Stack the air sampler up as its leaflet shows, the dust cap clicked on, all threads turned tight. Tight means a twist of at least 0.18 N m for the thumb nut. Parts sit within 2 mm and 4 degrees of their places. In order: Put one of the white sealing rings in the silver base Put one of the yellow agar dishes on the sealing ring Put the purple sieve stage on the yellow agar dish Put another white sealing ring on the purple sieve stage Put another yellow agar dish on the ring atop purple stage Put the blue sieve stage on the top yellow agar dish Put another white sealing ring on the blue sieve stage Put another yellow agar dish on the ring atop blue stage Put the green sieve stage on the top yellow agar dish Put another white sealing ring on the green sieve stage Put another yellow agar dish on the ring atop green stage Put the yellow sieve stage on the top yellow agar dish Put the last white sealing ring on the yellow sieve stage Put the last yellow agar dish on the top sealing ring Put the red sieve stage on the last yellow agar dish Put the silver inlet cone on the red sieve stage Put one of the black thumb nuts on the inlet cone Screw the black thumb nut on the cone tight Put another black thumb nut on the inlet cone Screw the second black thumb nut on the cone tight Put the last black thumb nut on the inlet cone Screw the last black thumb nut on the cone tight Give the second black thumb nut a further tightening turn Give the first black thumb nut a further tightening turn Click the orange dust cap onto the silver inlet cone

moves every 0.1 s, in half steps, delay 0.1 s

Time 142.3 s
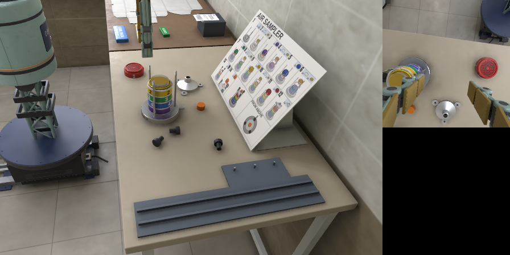C541 R467606475501600498476502597094e405427509

R454548589
R455552587505500503500
R458560582
R463572572
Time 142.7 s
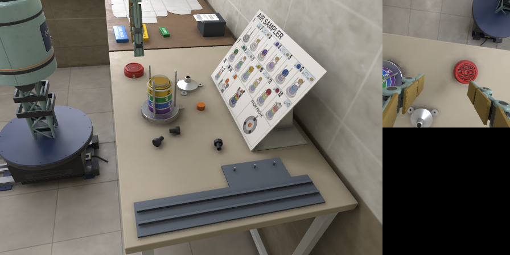C541 R457618495500600499476501597094e409427517

R471584557
R478588540
R490576522
R495552510
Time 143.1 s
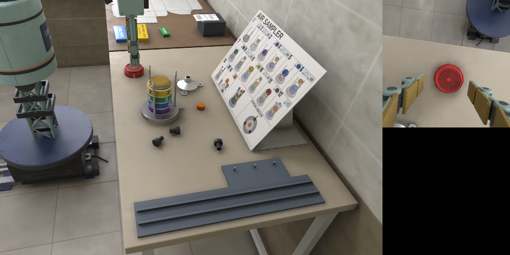C541 R452635504500600499476500597094e422437517

R497526503
hold
hold
hold
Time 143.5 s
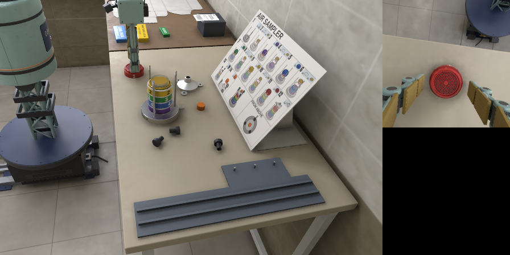C541 R452639505500600500476500597094e425440515

R499514498
R499526498
R502532499
R500524500
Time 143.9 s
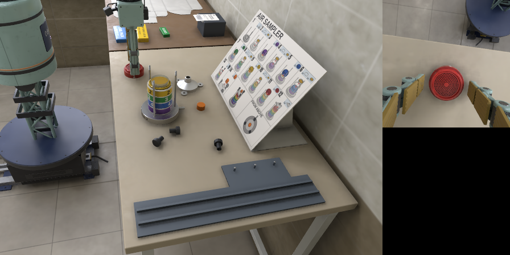C541 R452642504500600500476500597094e427442514

R500518500
R500512500
R501506502
R500506500
